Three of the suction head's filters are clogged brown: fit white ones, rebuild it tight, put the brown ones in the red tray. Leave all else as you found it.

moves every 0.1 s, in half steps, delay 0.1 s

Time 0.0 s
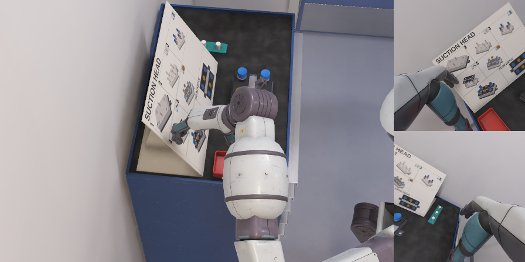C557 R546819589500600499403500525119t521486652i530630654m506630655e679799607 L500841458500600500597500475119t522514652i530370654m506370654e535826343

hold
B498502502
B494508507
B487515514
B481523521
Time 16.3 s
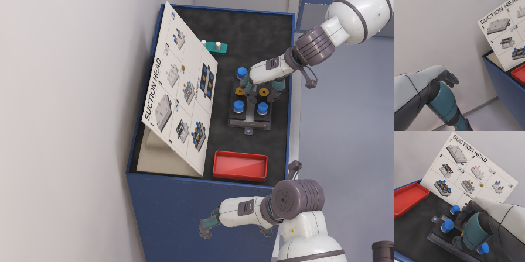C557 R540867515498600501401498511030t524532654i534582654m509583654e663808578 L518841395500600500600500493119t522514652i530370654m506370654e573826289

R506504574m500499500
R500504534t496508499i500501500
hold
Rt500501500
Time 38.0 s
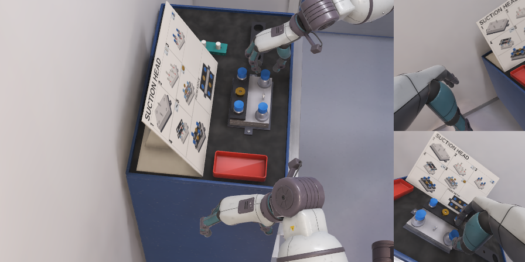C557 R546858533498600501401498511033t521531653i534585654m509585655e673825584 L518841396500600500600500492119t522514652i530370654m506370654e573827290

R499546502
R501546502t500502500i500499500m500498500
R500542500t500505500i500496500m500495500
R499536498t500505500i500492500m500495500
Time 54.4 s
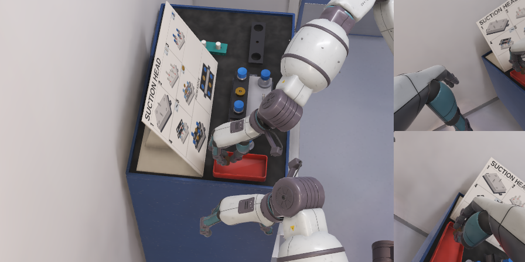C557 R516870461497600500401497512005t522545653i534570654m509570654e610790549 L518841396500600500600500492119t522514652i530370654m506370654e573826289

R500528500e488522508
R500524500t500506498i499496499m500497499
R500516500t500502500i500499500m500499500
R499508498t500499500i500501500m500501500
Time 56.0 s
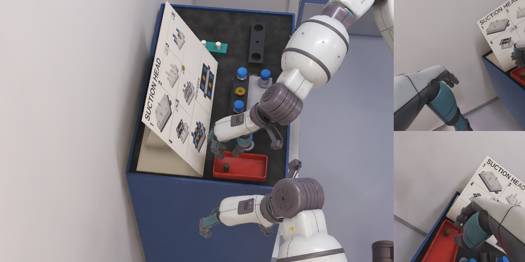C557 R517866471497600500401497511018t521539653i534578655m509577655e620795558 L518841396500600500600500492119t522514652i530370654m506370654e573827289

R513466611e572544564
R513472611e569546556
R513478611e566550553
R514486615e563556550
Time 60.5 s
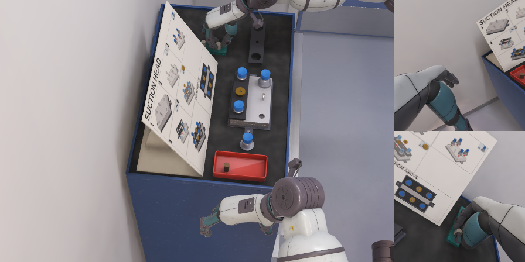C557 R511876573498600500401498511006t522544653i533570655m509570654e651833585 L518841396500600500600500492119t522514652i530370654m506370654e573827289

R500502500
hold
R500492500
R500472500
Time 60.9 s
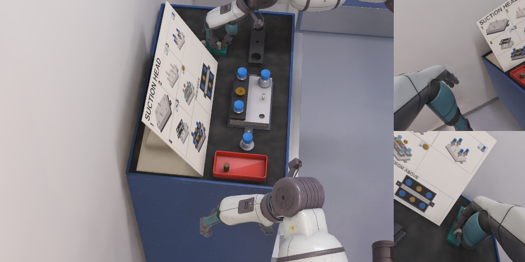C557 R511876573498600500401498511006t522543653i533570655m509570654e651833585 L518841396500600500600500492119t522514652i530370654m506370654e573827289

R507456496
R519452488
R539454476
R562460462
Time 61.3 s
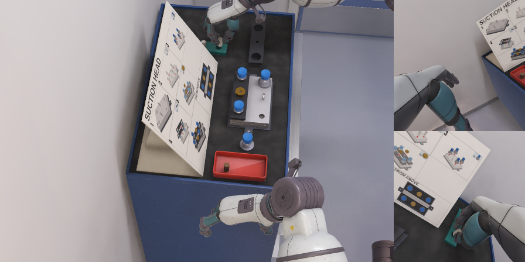C557 R513868571498600500401498511006t522543653i533570655m509570654e654832585 L518841396500600500600500492119t522514652i530370654m506370654e573827289

R572464447
R568464429t500508498
R554464415
R537464403t501509497m500497498
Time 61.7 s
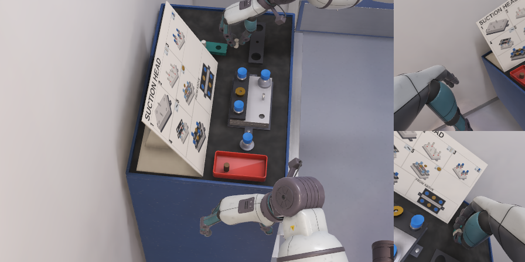C557 R527860559497600500401497512006t521544653i533570655m509570654e662837587 L518841396500600500600500492119t522514652i530370654m506370654e573827290

R527470398i499496498
R522476395
R523492397e483472493
R525508396e483476493
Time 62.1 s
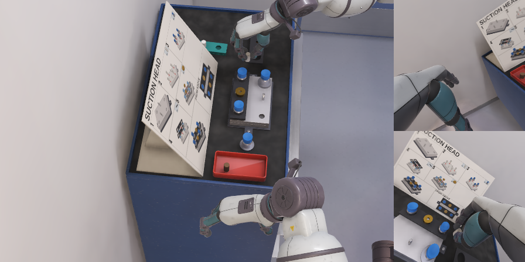C557 R533854538497600501401497512005t522545653i533571654m509571654e660831586 L518841396500600500600500492119t522514652i530370654m506370654e573826290

R525522396e483476493
R523526397e481470491
R522528399e476466489
R523528403
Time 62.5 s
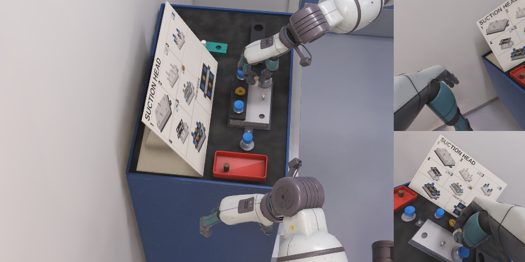C557 R539859517498600501401498512005t522545653i533571654m509571654e655825584 L518841396500600500600500492119t522514652i530370654m506370654e573826290

R520530421
R512534450
R506528477
R502514493
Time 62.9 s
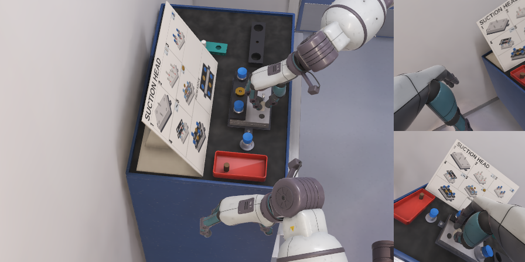C557 R542865503498600501401498512005t522545653i533571654m509571654e652820582 L518841396500600500600500492119t522514652i530370654m506370654e573827289

Rt500504499i500496499m500497500
R500500500
hold
R500502500t500505499i499497499
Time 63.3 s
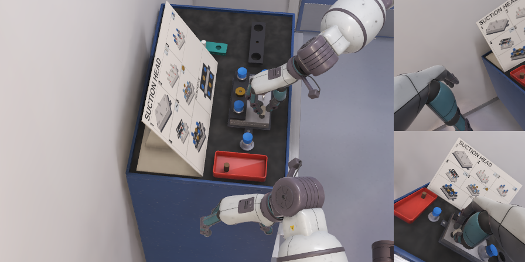C557 R543866502498600500401498511006t522544653i534570655m509570655e652820582 L518841396500600500600500492119t522514652i530370654m506370654e573826290

R498506501
R498510499
R499512498
R499512498
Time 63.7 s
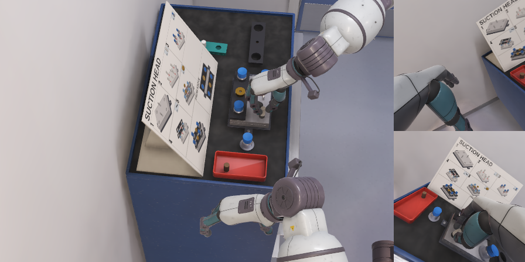C557 R542867502498600500401498511006t521544653i534570655m509570655e651820582 L518841396500600500600500492119t522514652i530370654m506370654e573827290

R499510498
R499510498
R500510500
R500512500
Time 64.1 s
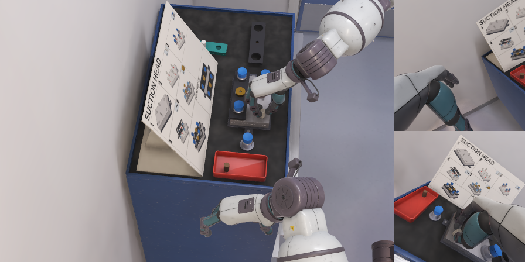C557 R542870502498600500401498511006t521544653i534570654m509570655e651821582 L518841396500600500600500492119t522514652i530370654m506370654e573826290

R500500500
Rt501507498m499497498
hold
hold
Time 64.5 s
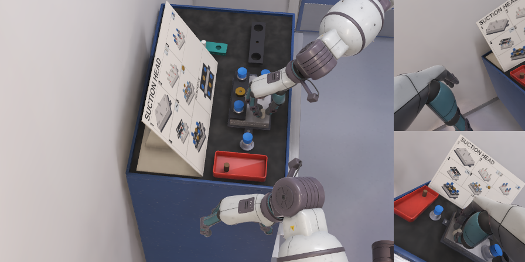C557 R542870502498600500401498511006t521544653i534570654m509570654e651821582 L518841396500600500600500492119t522514652i530370654m506370654e573827290

hold
hold
Rt501506498m500498499
R500502500t501505498
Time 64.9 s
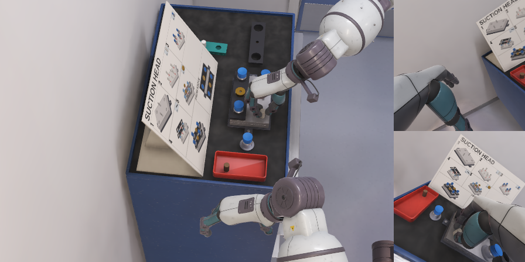C557 R542870502498600500401498511005t521544653i534570654m508570654e651821582 L518841396500600500600500492119t522514652i530370654m506370654e573827290

R500506500
R500510500t501505499
R500510500
R500512500t501506499
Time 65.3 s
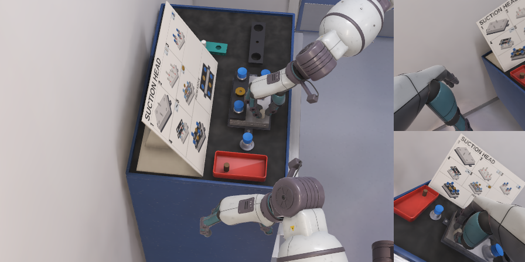C557 R542871502498600500401498512006t521544653i534570654m508570654e651821582 L518841396500600500600500492119t522514652i530370654m506370654e573827290

R500510500
R502508499
hold
hold
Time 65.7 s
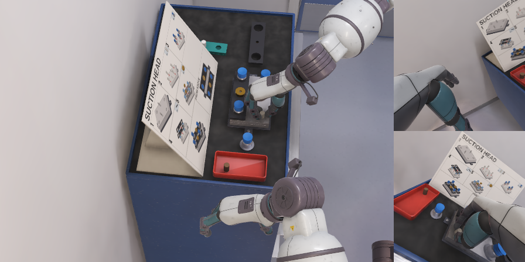C557 R542873502498600500401498511005t521544653i534570655m508570654e651822582 L518841396500600500600500492119t522514652i530370654m506370654e573827290

Rt500505498
Rt500502500i500499500m500499500
Rt500499500i500501500m500501500
hold
Rt500499500
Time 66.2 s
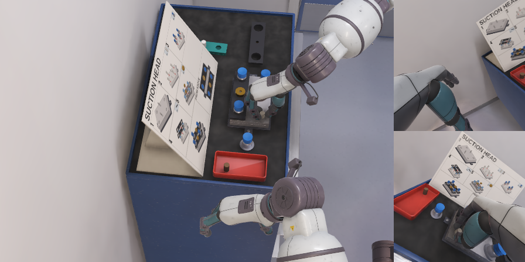C557 R542873502498600500401498511007t521543653i534571655m508571654e651822582 L518841396500600500600500492119t522514652i530370654m506370654e573827290

Rt500499500i500501500m500501500
Rt500498500i500502500m500502500
Rt500495500i500507500m500507500
hold
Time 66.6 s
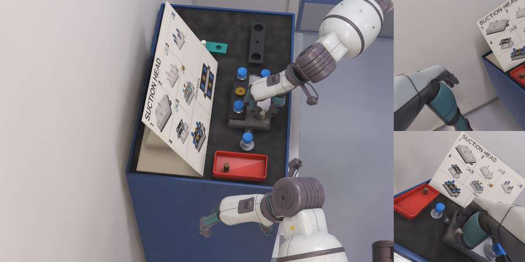C557 R542873502498600500401498511011t521542653i534573655m508573654e651822582 L518841396500600500600500492119t522514652i530370654m506370654e573827290

Rt500497500
Ri500501500
R498484499m501501500
R496460495
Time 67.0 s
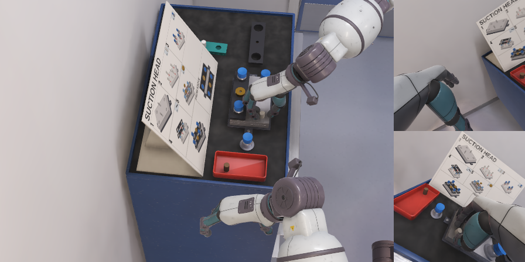C557 R542873502498600500401498511020t521538653i534579655m508578654e651822582 L518841396500600500600500492119t522514652i530370654m506370654e573827290

R487440477t500496500i500503500m501504500
R473432452t500493500i500506500m500506500
R460452429501500502500i500506500
R451488415e425426447
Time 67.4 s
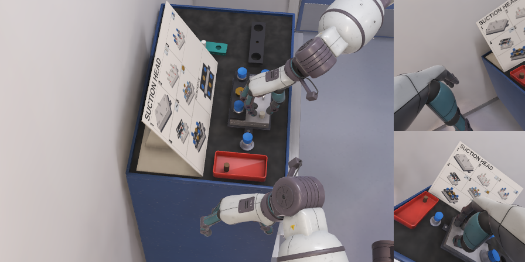C557 R539861495498600500401498511029t521533653i534582655m509583654e644808575 L518841396500600500600500492119t522514652i530370654m506370654e573826290

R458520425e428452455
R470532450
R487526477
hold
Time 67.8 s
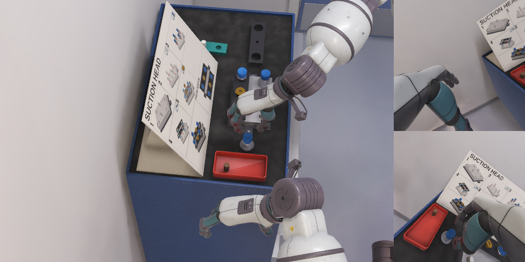C557 R531864482498600501401498512033t521531653i534585655m509584654e632801568 L518841396500600500600500492119t522514652i530370654m506370654e573826290

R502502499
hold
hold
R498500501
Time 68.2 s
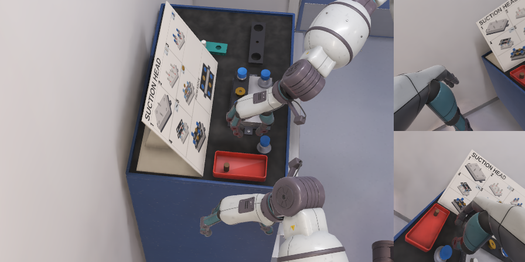C557 R531865481497600500401497512033t521531653i534585655m509584654e632801568 L518841396500600500600500492119t522514652i530370654m506370654e573826290

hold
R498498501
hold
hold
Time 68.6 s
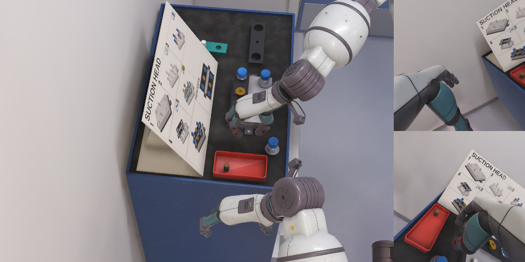C557 R531865481497600500401497512033t521531653i534585655m509584654e632801568 L518841396500600500600500492119t522514652i530370654m506370654e573826289

R502500499
R520500496
R541500492
R562500485
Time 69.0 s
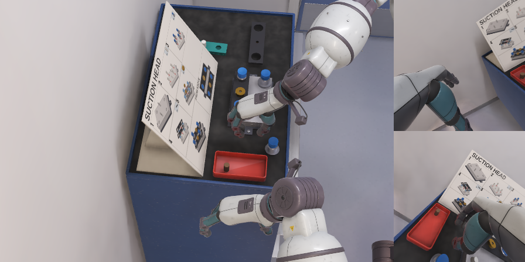C557 R534865481497600500401497512033t521531653i534585655m509584654e634801569 L518841396500600500600500492119t522514652i530370654m506370654e573826289

R574500482
R566500484
R549502489
R524502495
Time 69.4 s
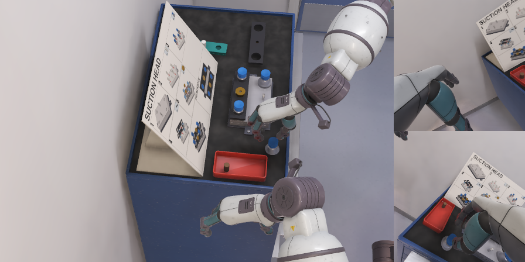C557 R548865478496600500401496512033t521531653i534585655m509584654e640802571 L518841396500600500600500492119t522514652i530370654m506370654e573826289

R508502498
hold
hold
hold
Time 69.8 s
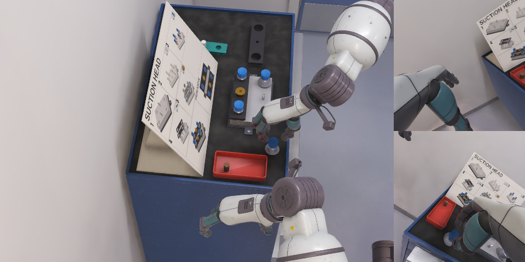C557 R549865477497600500401497512033t521531653i534585655m509584654e641801571 L518841396500600500600500492119t522514652i530370654m506370654e573826289

hold
hold
R502500499
hold
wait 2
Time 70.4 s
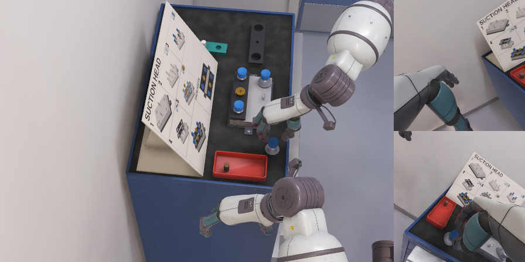C557 R549865477497600500401497512033t521531653i534585655m509584654e641801571 L518841396500600500600500492119t522514652i530370654m506370654e573826289

R499518502e493512504
R499536502e489516505
R499546502e489516503
R500544500t500503500i500498500m500499500e489514503
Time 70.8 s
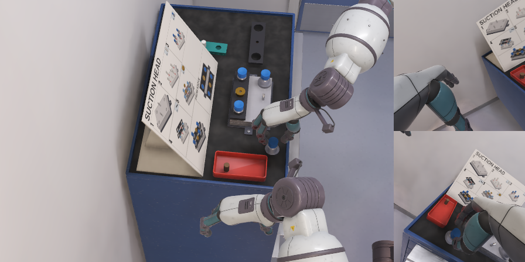C557 R549871478497600500401497512033t521531653i534585655m509584654e639804572 L518841396500600500600500492119t522514652i530370654m506370654e573826289

R500542500t500506500i500495500m500496500e489514503
R500538500i500495500e488512502
R500526500t500505500i500495500m500496500
Rt500499500m500496500
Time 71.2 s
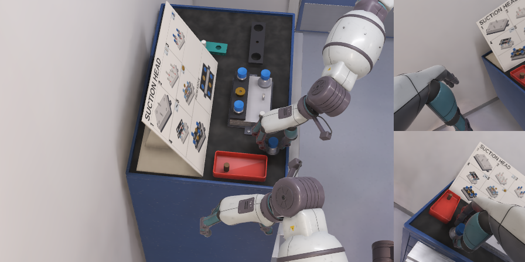C557 R549878478497600500401497512024t521536653i534580655m509581654e637806573 L518841396500600500600500492119t522514652i530370654m506370654e573826289

Ri499500500m500496500
Rt501500500i500498500m500499501
Rt501508498i499496499m500499499
Rt501513497i499494498m500498498
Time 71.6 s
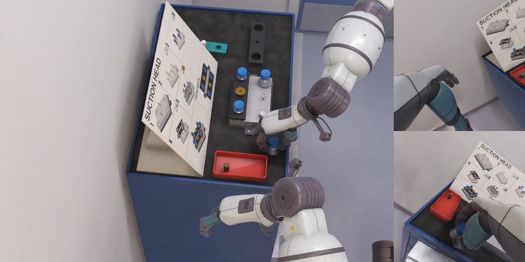C557 R549878478497600500401497512023t521535653i534579655m509578655e637806573 L518841396500600500600500492119t522514652i530370654m506370654e573826289

R500496500t501509498i499496499m500499499
R499476504t501509498i500495499m500498499
R498452513t501510498i499494498m500496499
R489436541t501511497i499492497
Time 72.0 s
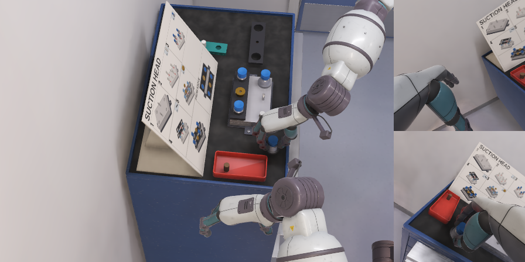C557 R549874479497600500401497512021t521537653i534579655m509579654e639806573 L518841396500600500600500492119t522514652i530370654m506370654e573826289

R482434570i499493498
R477448595t501512497i499493498m499495498
R473466598t501513497i499492498e543558533
R480490577t501514497i498491498m500494498
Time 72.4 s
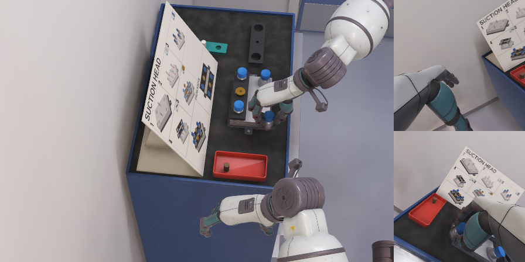C557 R544863496497600500401497511020t521538653i534579655m509578654e650814579 L518841396500600500600500492119t522514652i530370654m506370654e573827289

R485510548t502515496
R494512521
Rt502512497
Rt501510498i499493498m500496499
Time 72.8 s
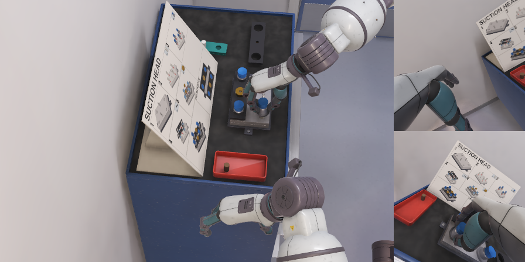C557 R542864502497600500401497511020t521538653i534579655m509578654e652819581 L518841396500600500600500492119t522514652i530370654m506370654e573827289

R500500500
Rt501510497
R500504500m499496498
R500508500
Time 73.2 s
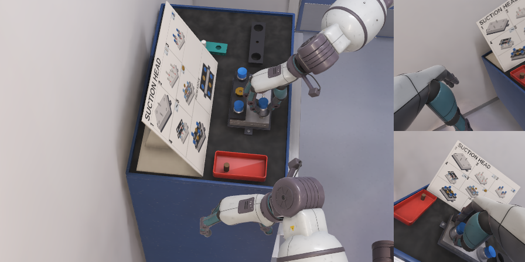C557 R542864502497600500401497511020t521538653i534579655m509578654e652819581 L518841396500600500600500492119t522514652i530370654m506370654e573826290

R500510500
R500510500
R500510500
R500510500
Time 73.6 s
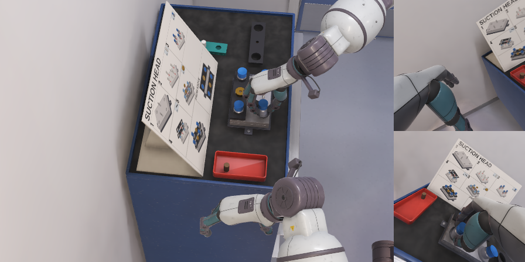C557 R542867502497600500401497511020t521538653i534579655m508578654e652820582 L518841396500600500600500492119t522514652i530370654m506370654e573826290

R500510500
R500510500
R500510500
R500510500
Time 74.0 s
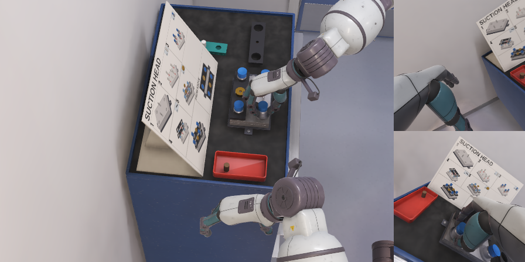C557 R542869502497600500401497511020t521538653i534579655m508578654e652821582 L518841396500600500600500492119t522514652i530370654m506370654e573826290

R500510500
R500510500
hold
hold
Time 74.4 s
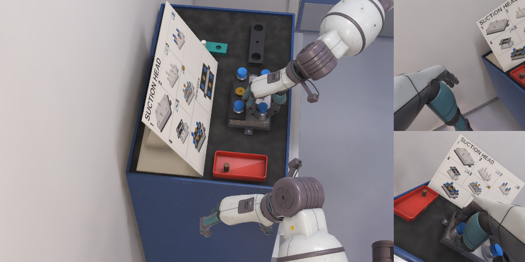C557 R542870502497600500401497511020t521537653i534579655m508578654e652821582 L518841396500600500600500492119t522514652i530370654m506370654e573826290

hold
Rt500505499i500497499m500498499
R500502500t500501500i500500501m500499500
Rt500499500i500501500m500501500
Rm500501500
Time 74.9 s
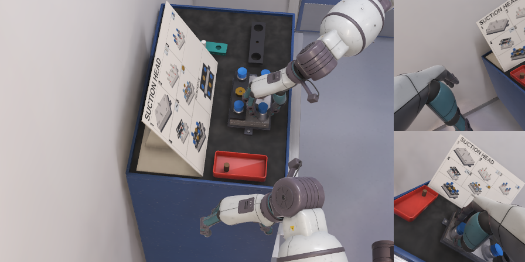C557 R542871502497600500401497511022t521536653i534580656m508578654e652821582 L518841396500600500600500492119t522514652i530370654m506370654e573826290

Rt500499500i500501499m500501500
Rt500499500i500501500m500502500
Rt500496500i500505500m500505500
Rt500495500m500505500
Rt500497500m500503500
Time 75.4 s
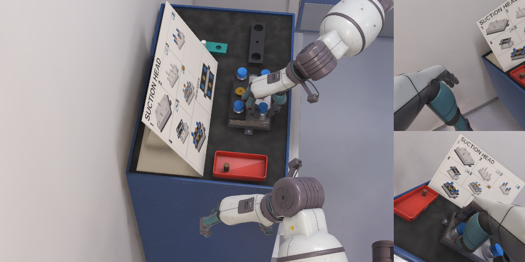C557 R542871502497600500401497511028t521533653i534583655m508582654e652821582 L518841396500600500600500492119t522514652i530370654m506370654e573827290

hold
R500488500t501500500
R500464500m501501500
R501442510
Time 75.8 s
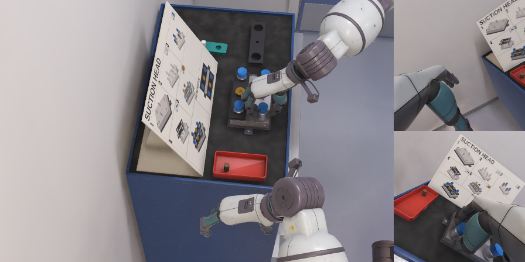C557 R542869502497600500401497511033t521531653i534585655m508584654e652820582 L518841396500600500600500492119t522514652i530370654m506370654e573827290

R502430527
R500444556t500497500i500503499m500504500
R500472588t500493500i500507499m500507500
R500496611t500491500i500508500m500508500e539576524
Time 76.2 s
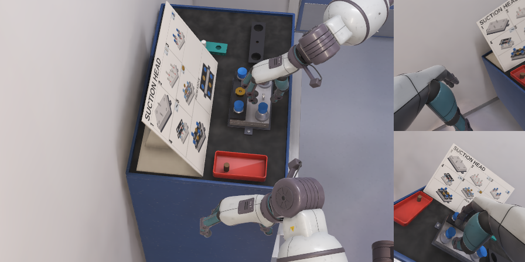C557 R542857510497600500401497511036t521530653i534586654m509587654e658824584 L518841396500600500600500492119t522514652i530370654m506370654e573827289

R501504619e538582522
R500504617502502499500e537574518
R501508613t500499500e531570513
R501514613
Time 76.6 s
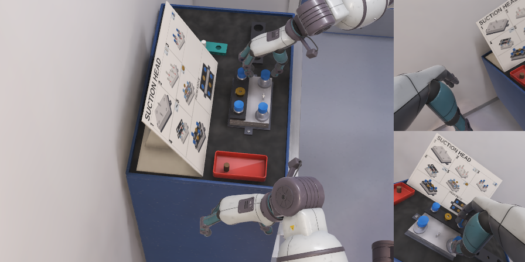C557 R542857534497600500401497512050t521522653i534593655m509593654e665840588 L518841396500600500600500492119t522514652i530370654m506370654e573827290

R501522613
R501526613
R500532611502500499500
R500534609
